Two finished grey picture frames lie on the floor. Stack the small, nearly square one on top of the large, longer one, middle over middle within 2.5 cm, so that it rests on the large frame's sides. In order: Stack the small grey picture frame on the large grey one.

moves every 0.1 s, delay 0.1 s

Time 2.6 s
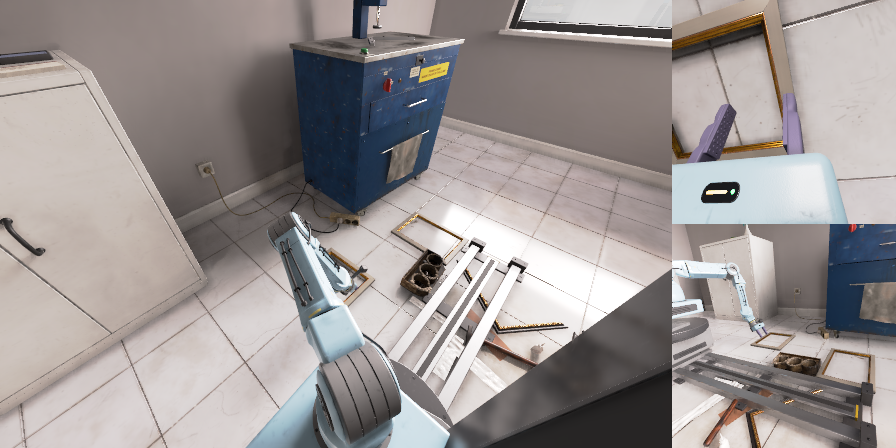C542 R522743416540582542572499431054e470630379

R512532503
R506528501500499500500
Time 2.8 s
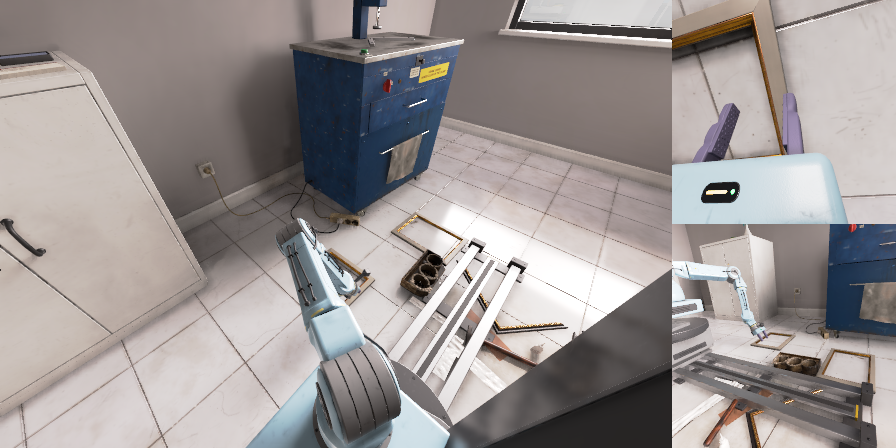C542 R525752417540581542573500432054e473638380

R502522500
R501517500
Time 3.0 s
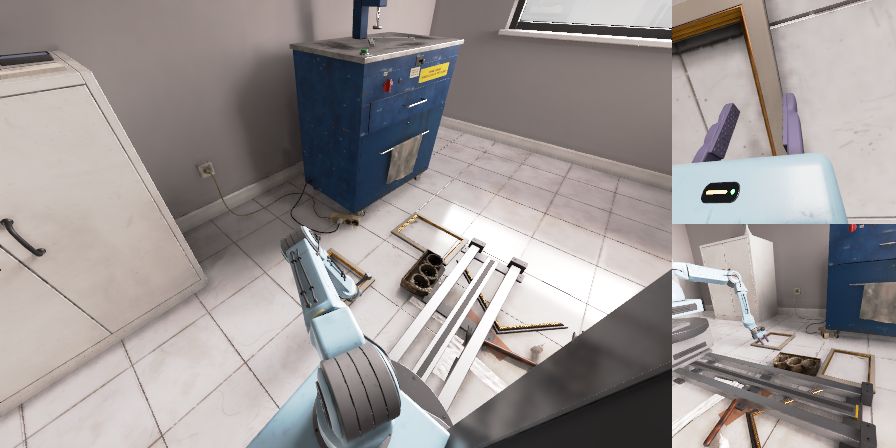C542 R526757417540581542573499432054e474643379

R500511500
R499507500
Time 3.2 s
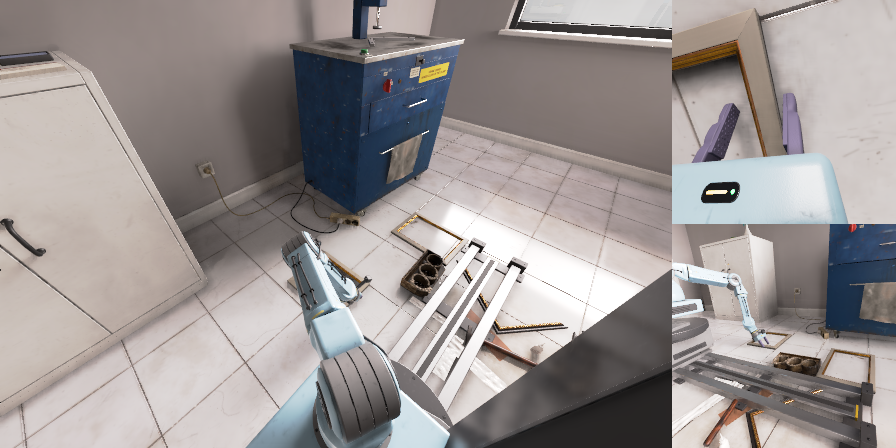C542 R526760417540581542573500432054e474646378

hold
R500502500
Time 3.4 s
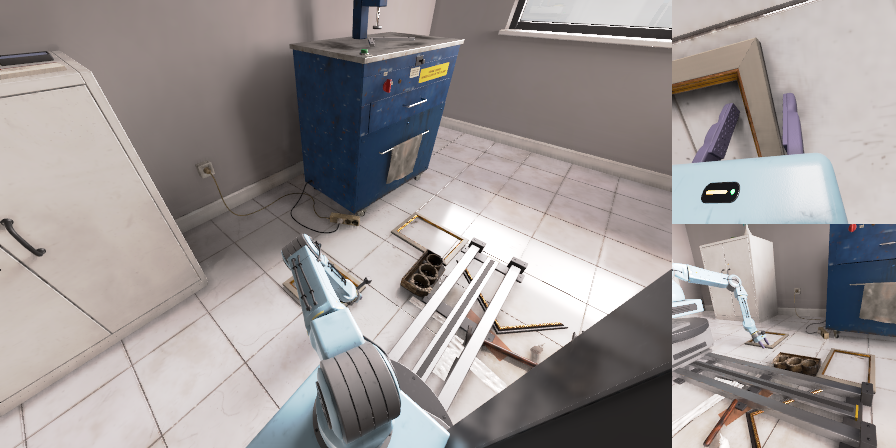C542 R526761417539581543573500432053e474647378

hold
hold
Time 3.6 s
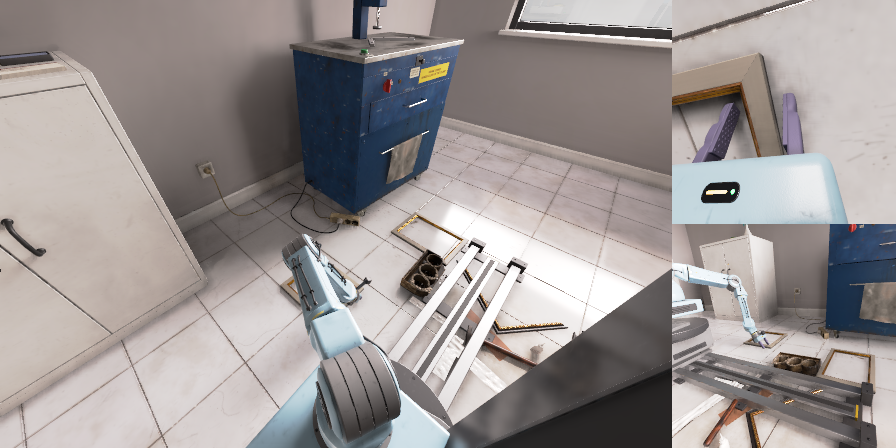C542 R526761417539581543573500432054e474647378

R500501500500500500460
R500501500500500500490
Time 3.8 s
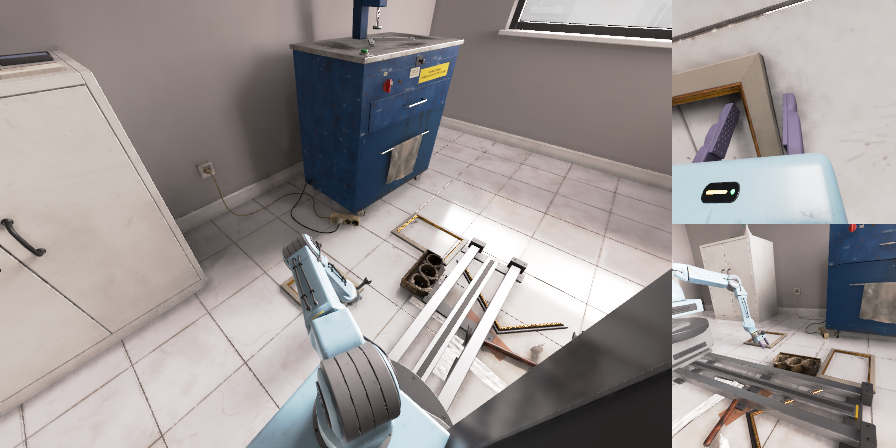C542 R526761417539581543573500432053e474647378

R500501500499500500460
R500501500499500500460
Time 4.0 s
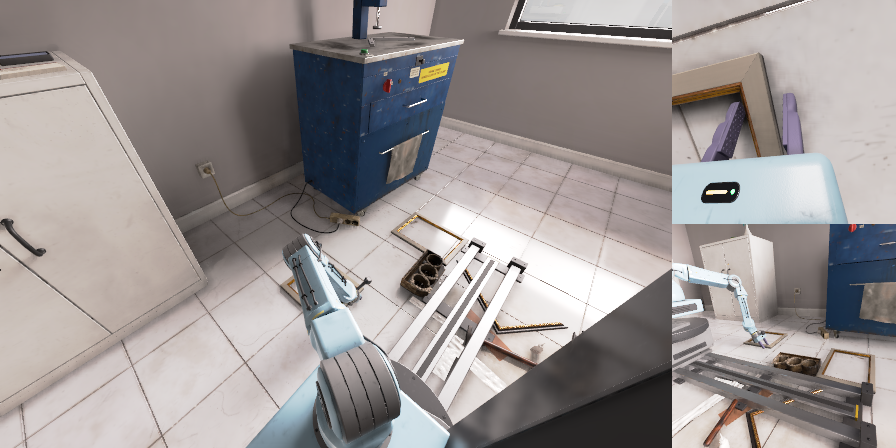C542 R526761417539581543573501432044e474646379

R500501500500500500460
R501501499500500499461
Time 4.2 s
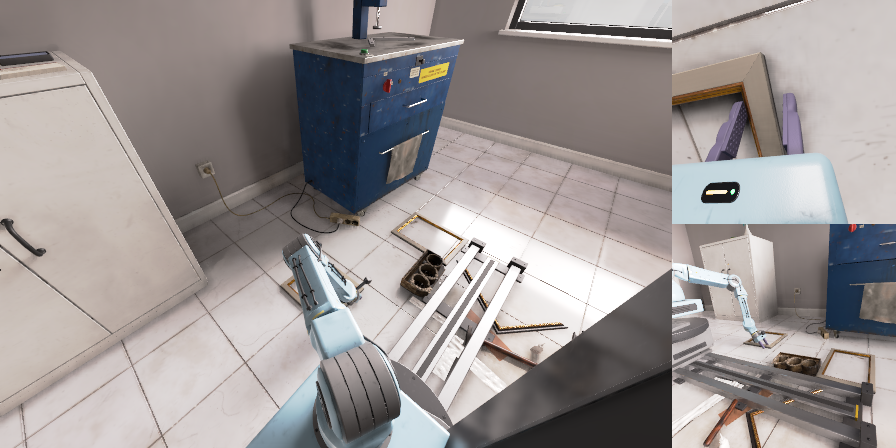C542 R526761417539582543573501432033e474646378

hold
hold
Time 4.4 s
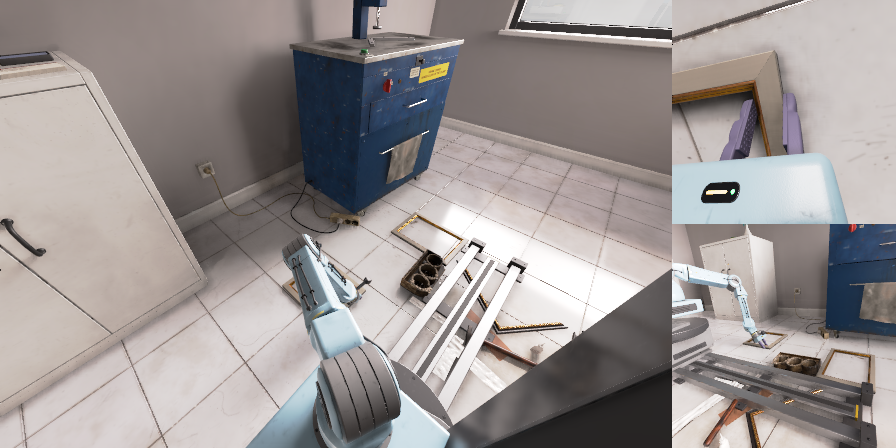C542 R526761417539581543573500432031e474647378

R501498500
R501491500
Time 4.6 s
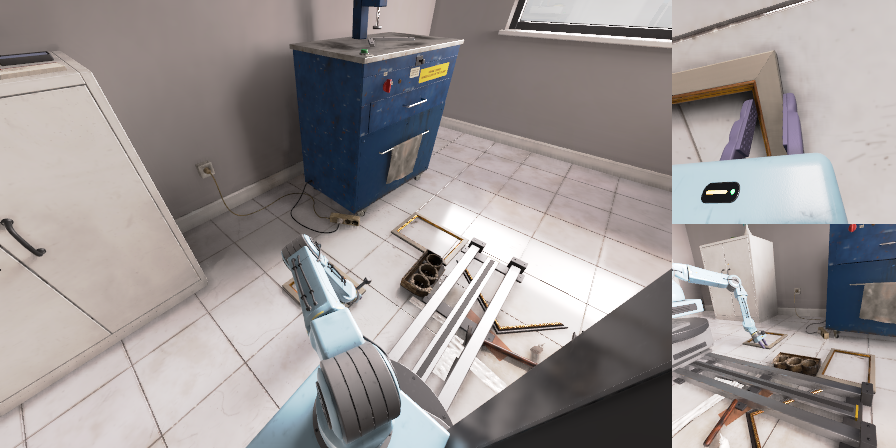C542 R526761417539581543573500432030e474647378

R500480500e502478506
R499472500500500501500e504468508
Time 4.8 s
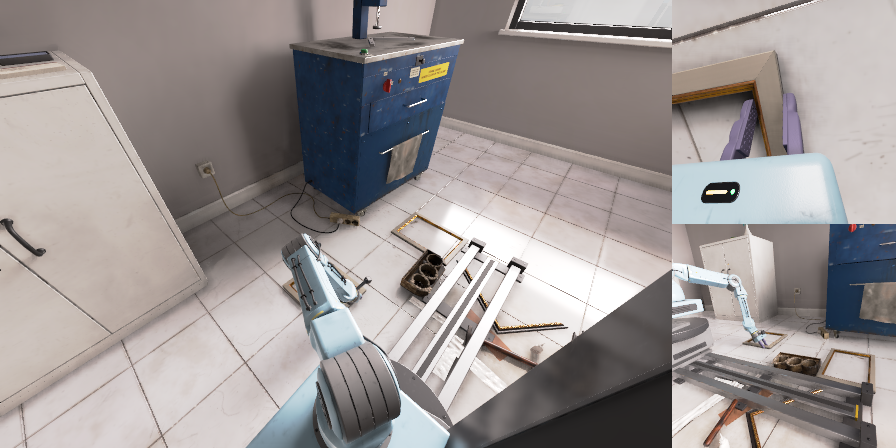C542 R526759417540581543574499432030e473643379

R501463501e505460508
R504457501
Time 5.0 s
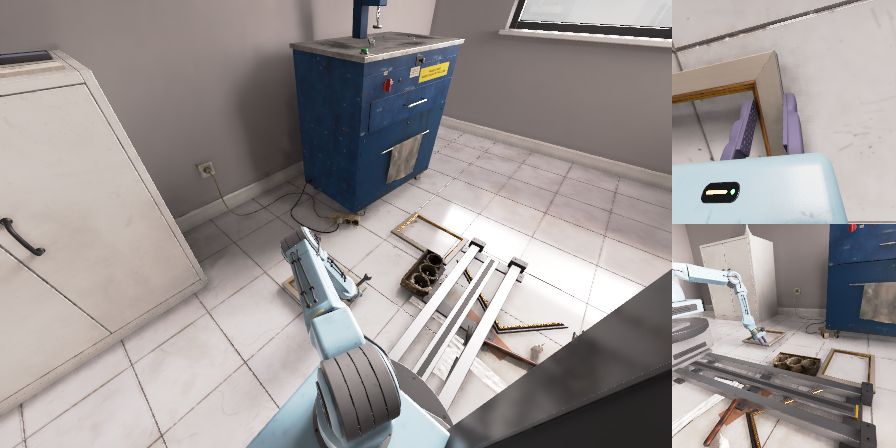C542 R526751417540581543574499433030e473634380

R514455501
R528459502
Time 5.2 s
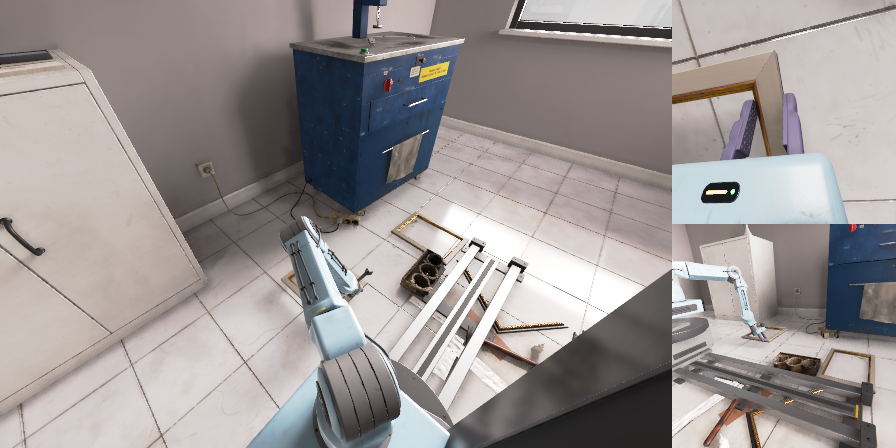C542 R528741417540581543574499433030e476624382

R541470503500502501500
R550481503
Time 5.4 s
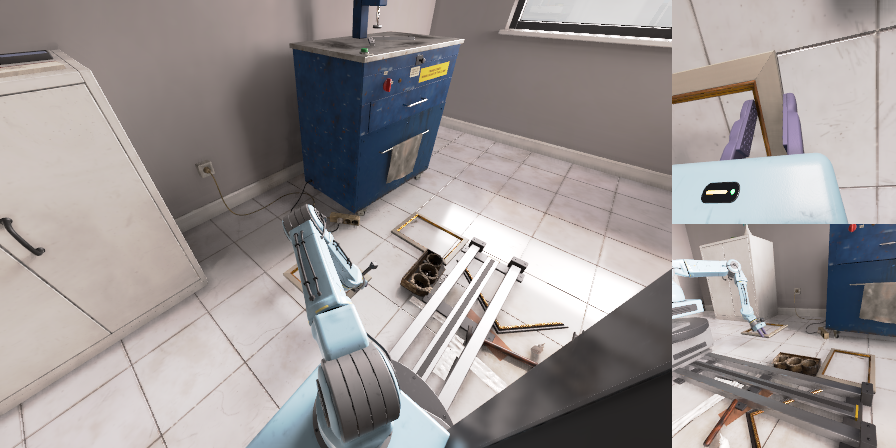C542 R535733417540581542574499432030e483617384

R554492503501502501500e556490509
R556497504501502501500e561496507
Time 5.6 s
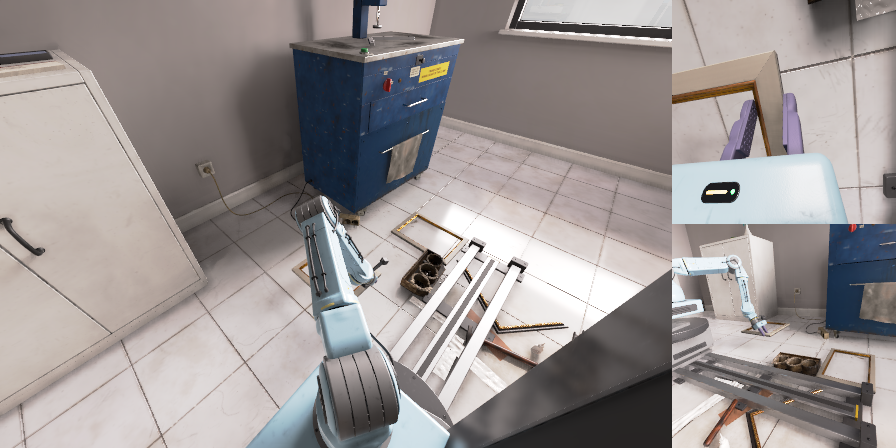C542 R547730418541581542573499431030e495615386

R554499503501502502500
R555500502501502502500
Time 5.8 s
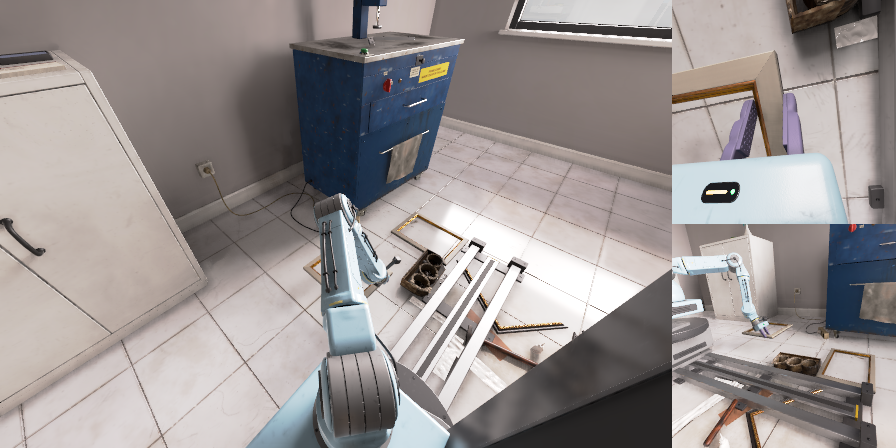C542 R559731419542581541572499430030e507616387

R553500502
R546499503501501501500
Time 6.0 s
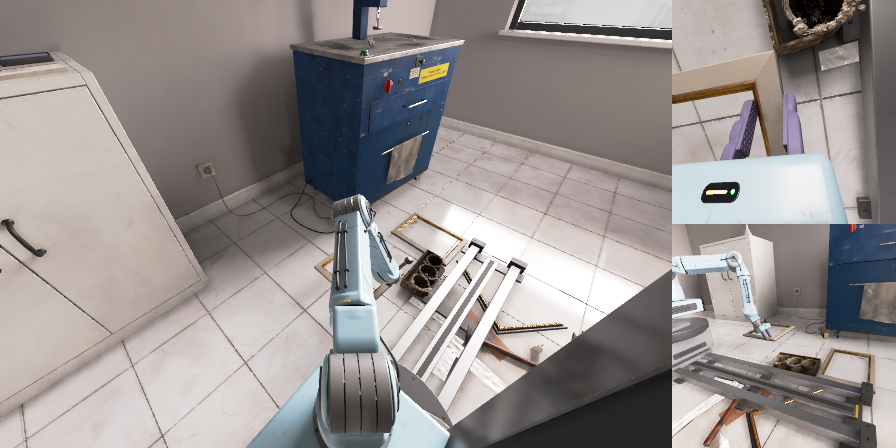C542 R572731419542581541571499429030e518616387

R537499502
R529500501500501501500
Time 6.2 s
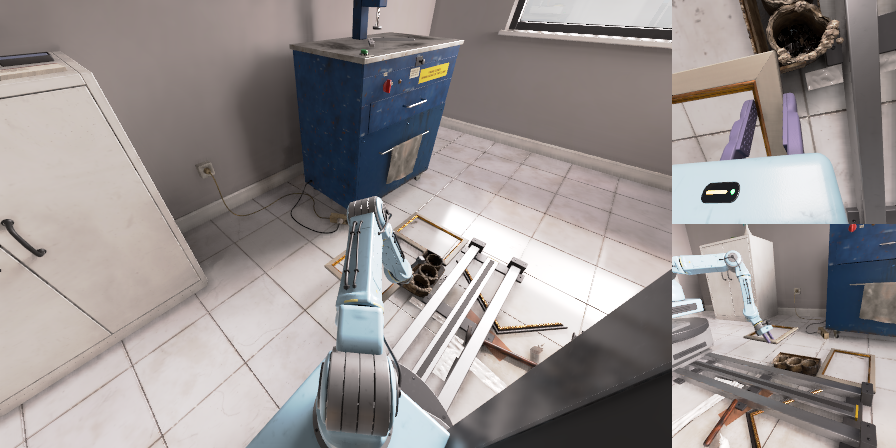C542 R581731420542581541570499429030e526617386

R519500501
hold
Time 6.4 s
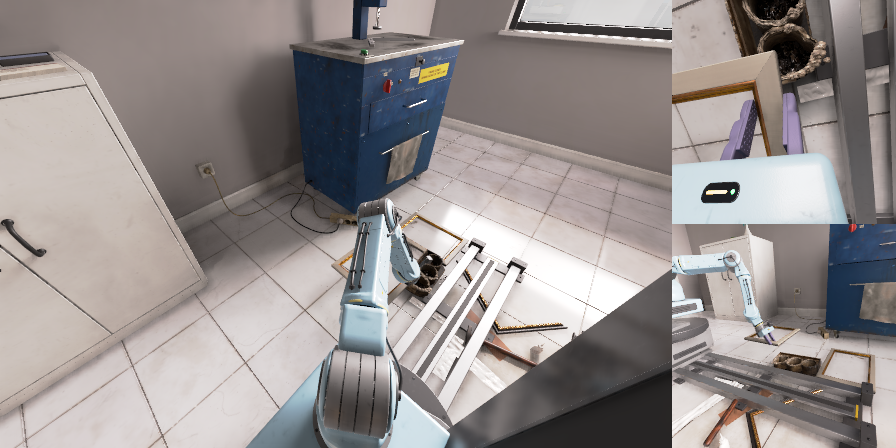C542 R587731420542581540570499429030e530618385

hold
R499499500501500501500
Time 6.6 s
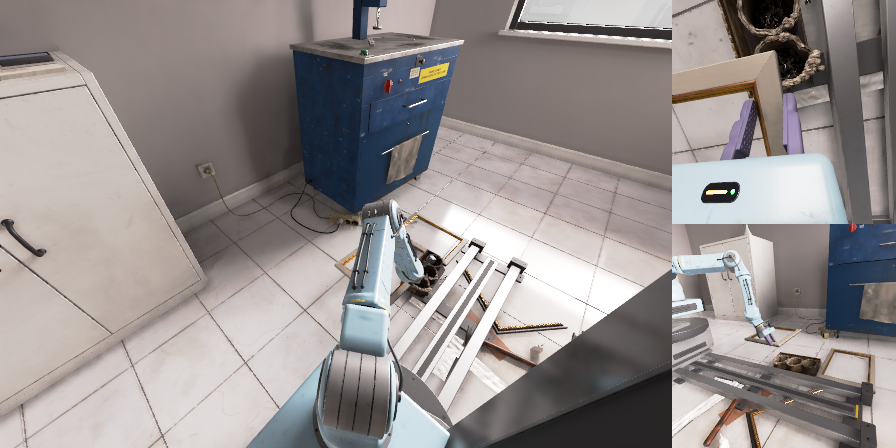C542 R588731420542581540570499429030e530618385

hold
hold
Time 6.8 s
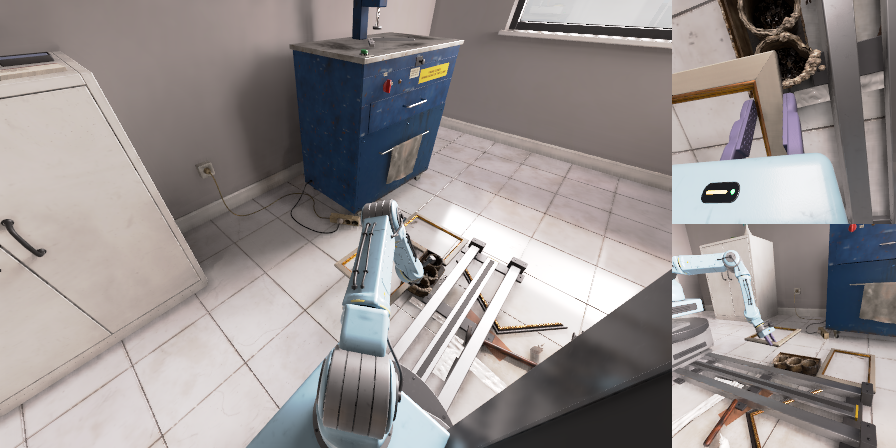C542 R588731420542581540570499429030e530618385

B500498500
B500491500
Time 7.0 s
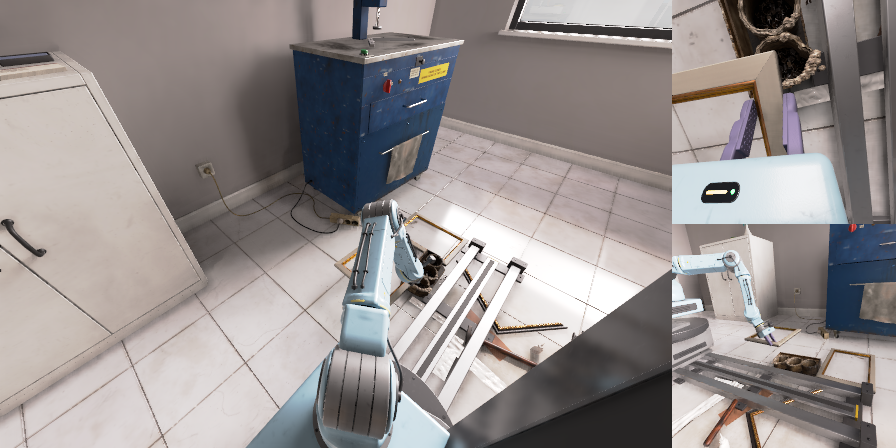C542 R588731420542581540570499428030e530617385

B500482500
R500500500500500502500 B499472500
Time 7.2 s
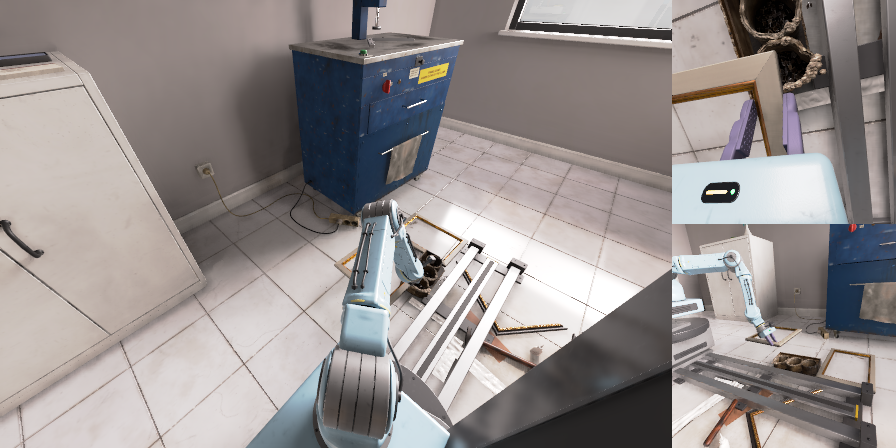C542 R588731420542581540570499429030e530617385

B499464500
B499456500
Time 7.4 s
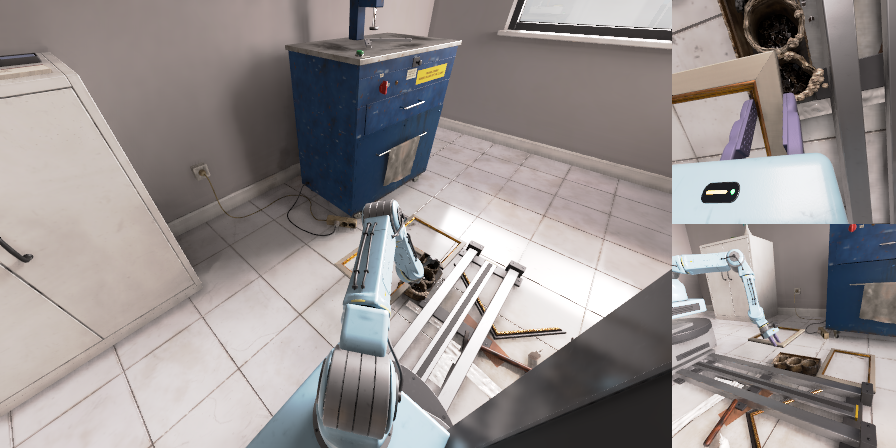C542 R588731420542582540570500429030e531617385

B498450500
B499443500
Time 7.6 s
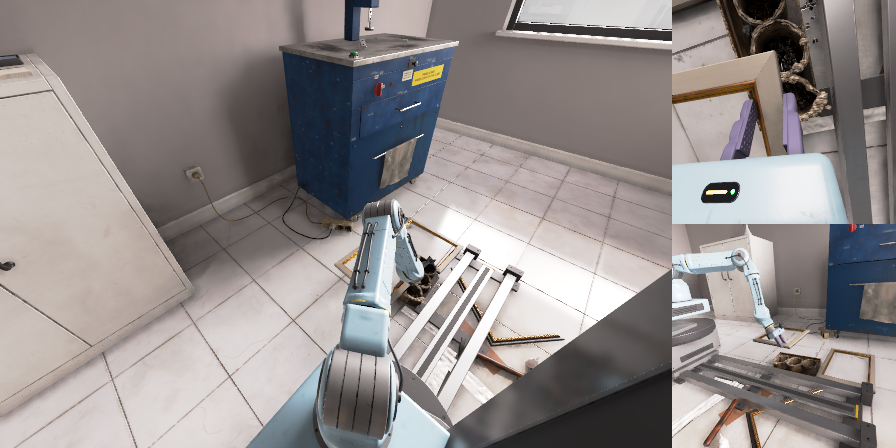C542 R588731420541582540570500429030e531617385

B499439500
B498437500
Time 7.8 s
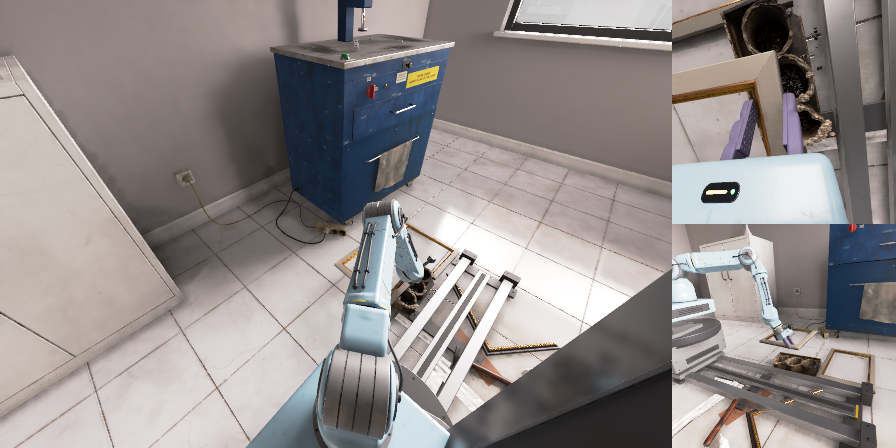C542 R588731420541582540570500429030e531617385

R500500500501500501500 B498434500
B498433500
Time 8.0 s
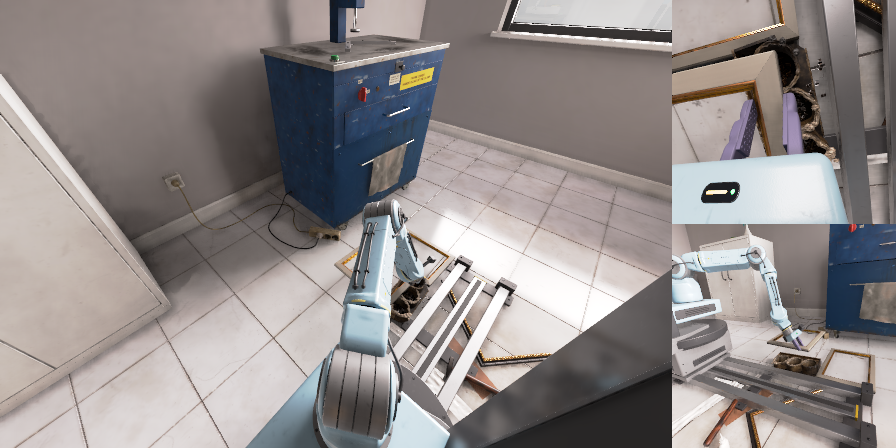C542 R588731420541582540570500429030e531617385

B498434500
B499437500
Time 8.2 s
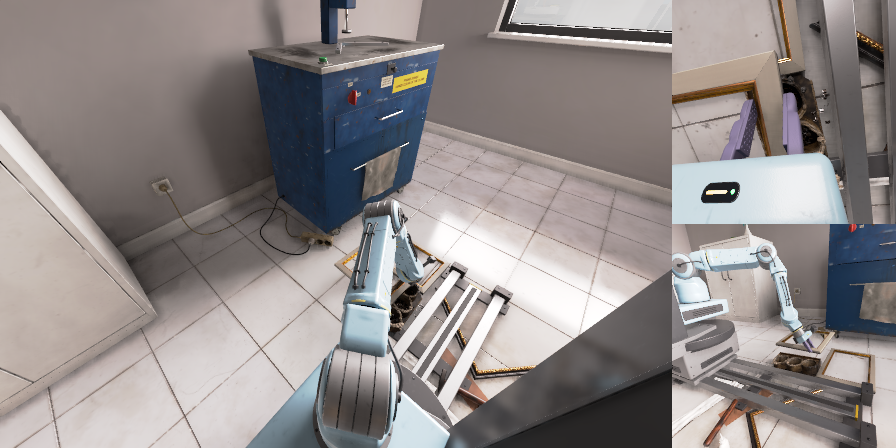C542 R588731420541581541570500428030e531617385

B499442500
B498446500
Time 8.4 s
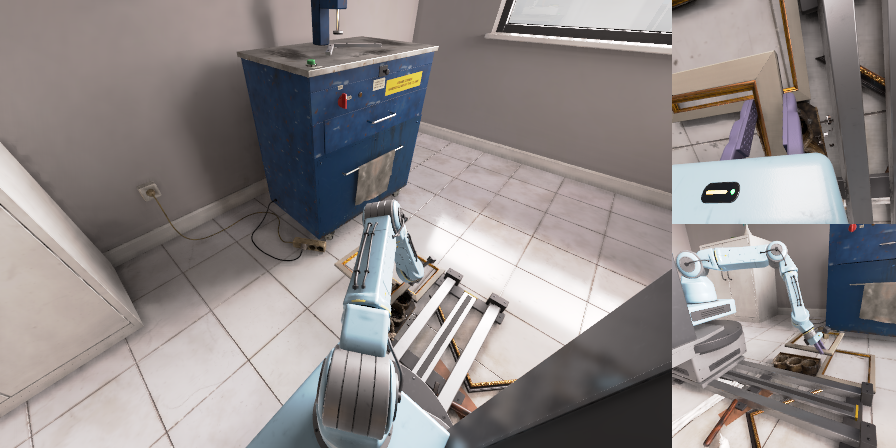C542 R588731420541582540570500428030e531617384

B499453500
B499459500
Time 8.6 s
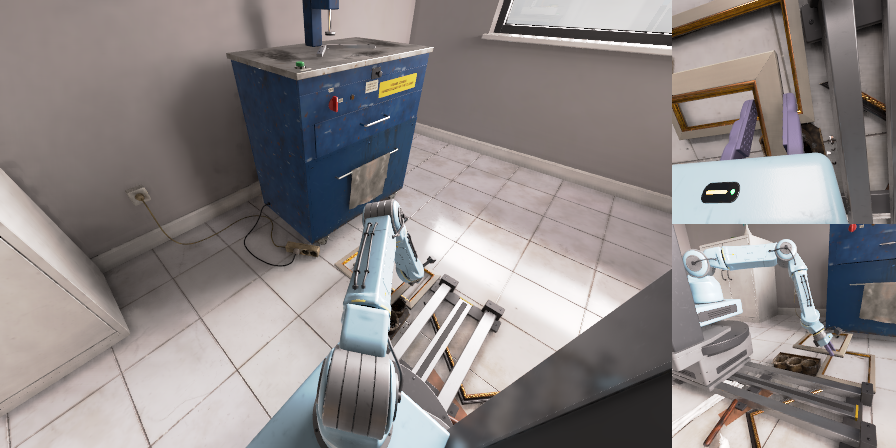C542 R588731420541582540570500429030e531617384

B499467500
B500476500
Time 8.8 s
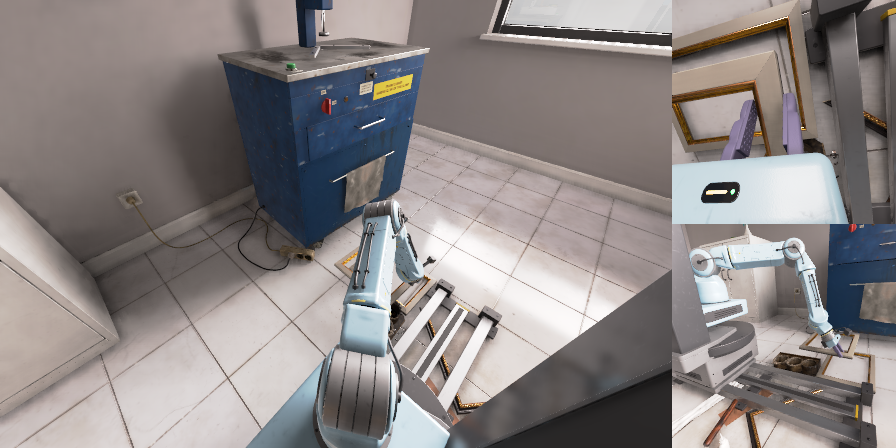C542 R588731420541582540570500428030e531617385

B499485500
hold
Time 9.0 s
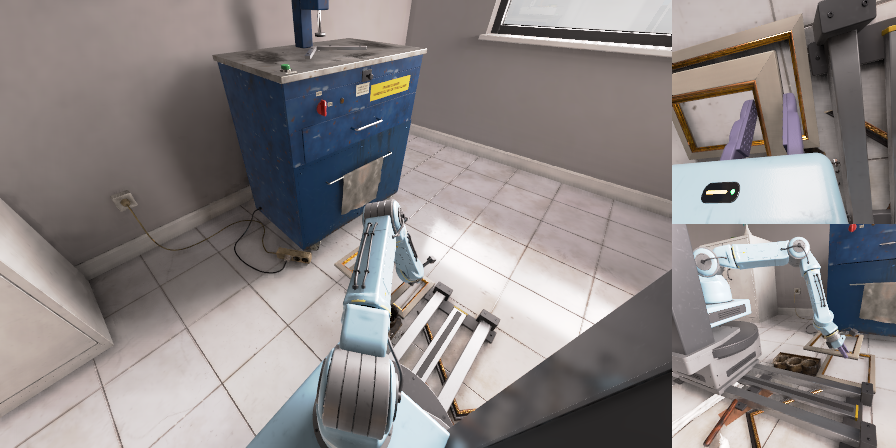C542 R588731420541582540570500429030e531617385

hold
hold
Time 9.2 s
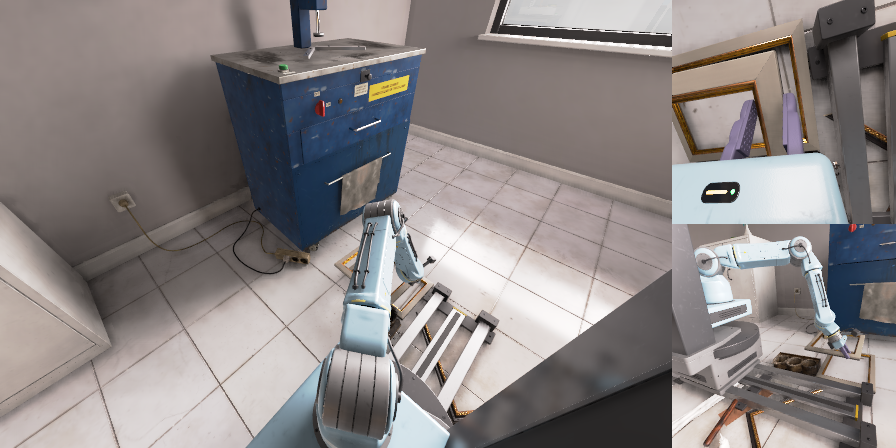C542 R588731420541581541570500429030e531617385

hold
hold
R508505505
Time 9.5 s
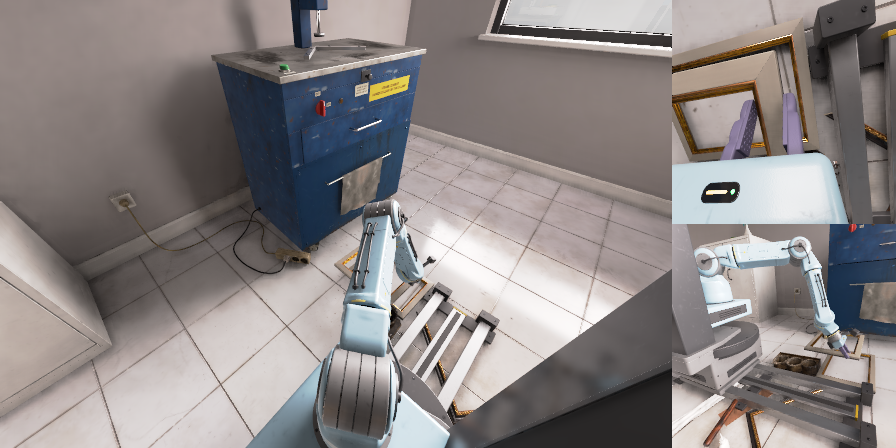C542 R588731420541581541570500429030e531617385

R516511510
R522516514
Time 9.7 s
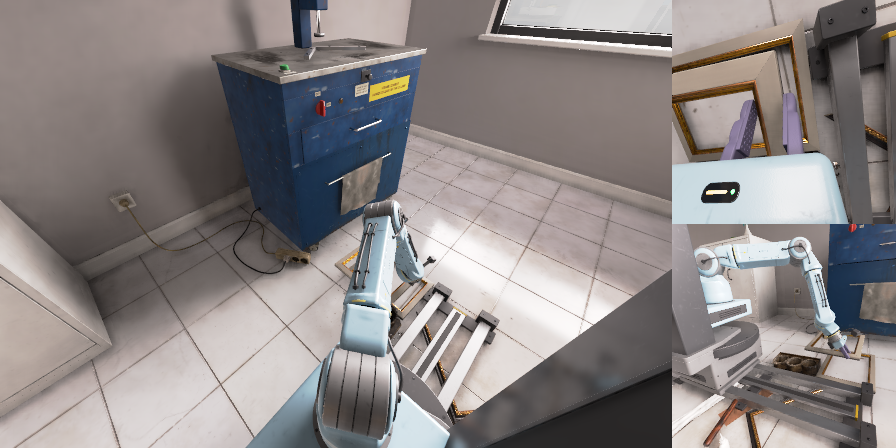C542 R590733422542582540570500428030e534621384

R526519517
R528527517
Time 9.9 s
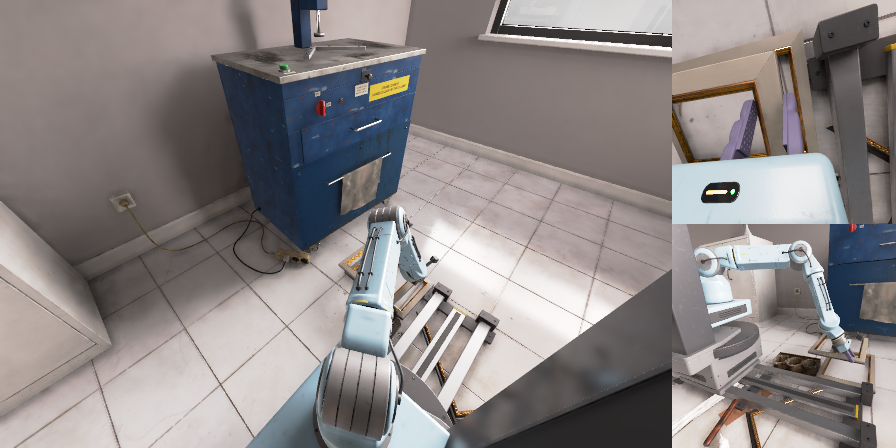C542 R595737425542582540570499428030e539627383

R527533517
R518533511
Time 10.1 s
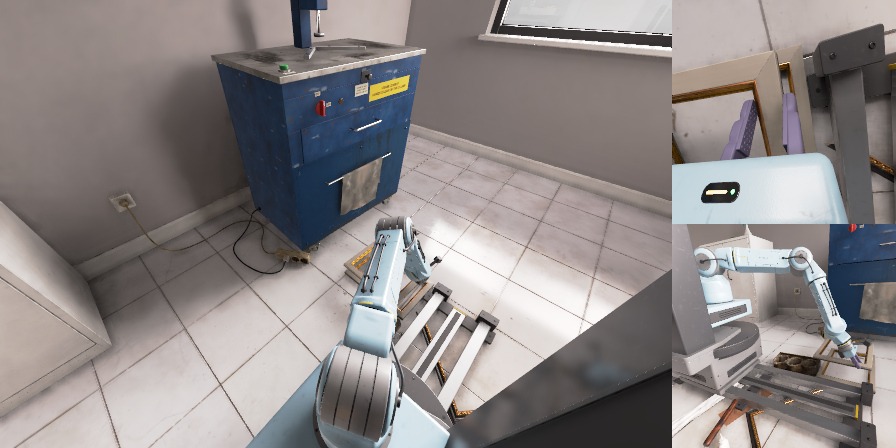C542 R602743429542582540570499428030e545637379

R508529504
R501523501
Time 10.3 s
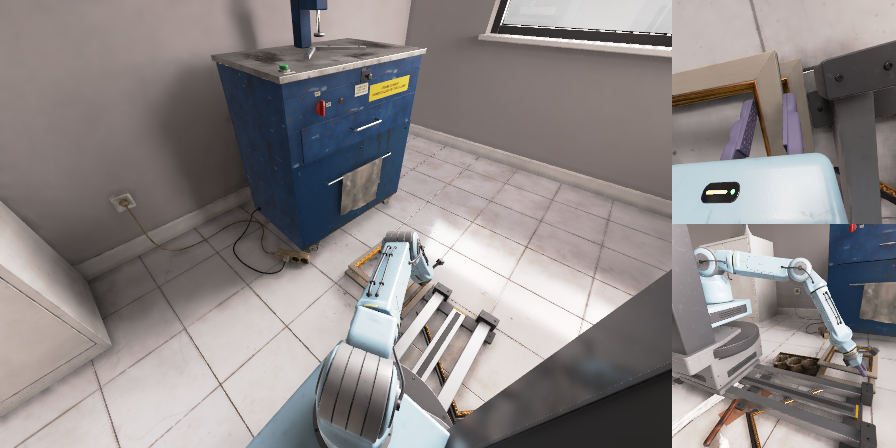C542 R605750431542582540570499428030e547645377

R500516500501499501500
R500510500
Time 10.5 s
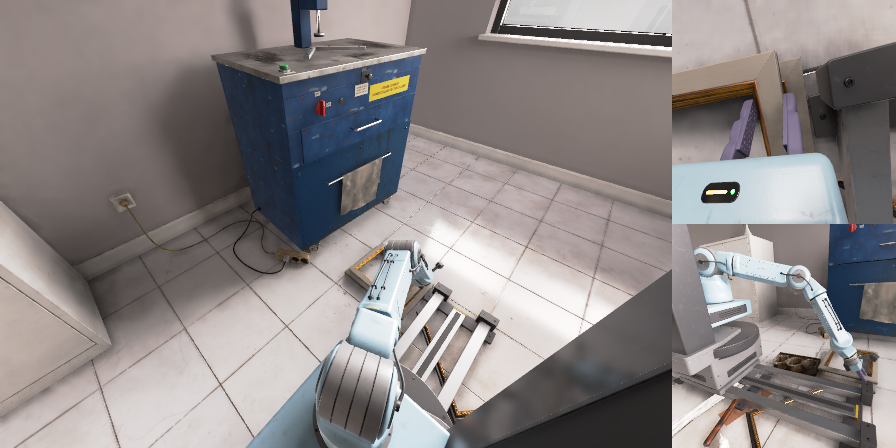C542 R605755431542581540570500429030e548649376

R499507500
R499504500
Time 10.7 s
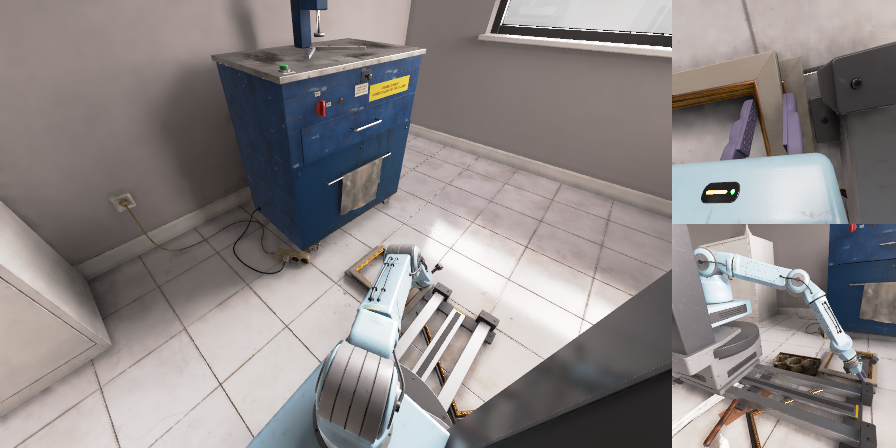C542 R605757431541581541570500429030e548651375

hold
hold
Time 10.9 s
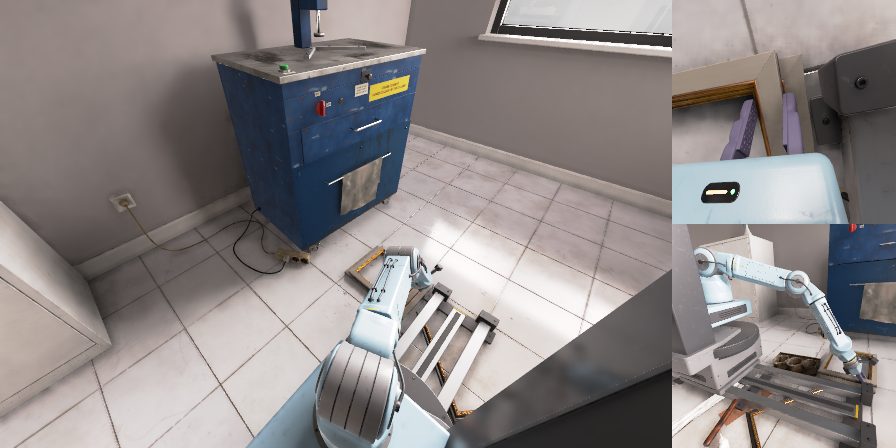C542 R605757431541581541571500429030e548652375

R499501500500500501523
hold
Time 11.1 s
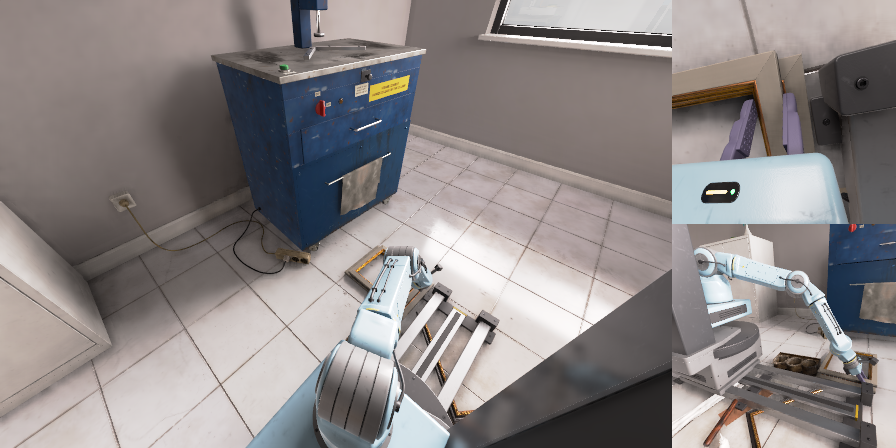C542 R605757431541581541571500429031e548652375

hold
hold
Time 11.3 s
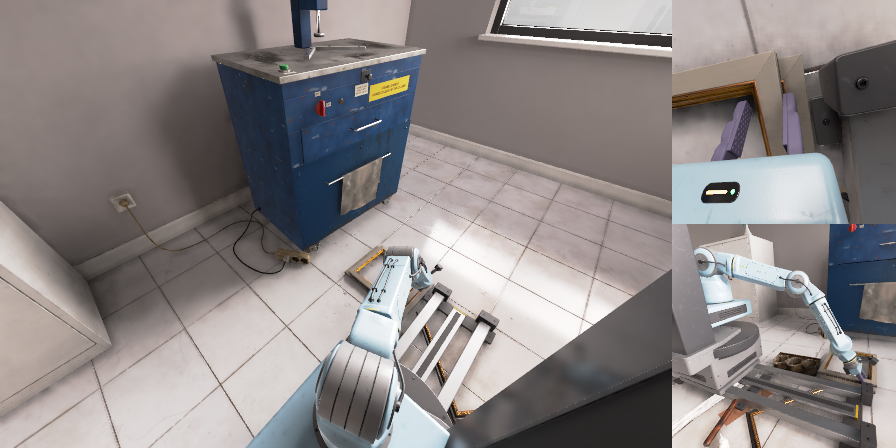C542 R605757431541581541571500429050e548651375

R500501499500500500500
R501497498
